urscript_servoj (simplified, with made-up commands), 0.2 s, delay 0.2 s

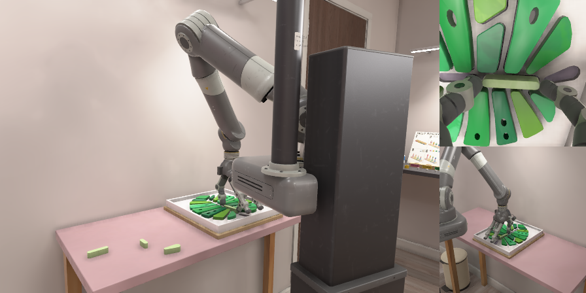R joints -53 49 -54 133 60 47 96, 434 27 907, -2 0 -100, -97 -25 2, 73, tips 0 -51 176, 30 125 157, 0 45 178, -30 124 157. Torso joints 858. Base. Camera -535 515 1259, 91 -41 -12, -41 -91 1
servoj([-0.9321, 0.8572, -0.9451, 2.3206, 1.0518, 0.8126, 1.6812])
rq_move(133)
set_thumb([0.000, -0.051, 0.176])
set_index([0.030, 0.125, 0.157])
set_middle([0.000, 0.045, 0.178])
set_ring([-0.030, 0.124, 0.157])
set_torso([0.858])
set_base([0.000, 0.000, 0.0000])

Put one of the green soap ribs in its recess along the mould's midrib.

servoj([-1.0672, 0.7030, -1.0341, 2.3680, 0.8479, 0.8092, 1.6368])
rq_move(255)
set_thumb([0.000, -0.013, 0.168])
set_index([0.030, 0.112, 0.167])
set_middle([0.000, -0.006, 0.163])
set_ring([-0.030, 0.112, 0.167])
set_base([0.000, 0.000, 0.0005])
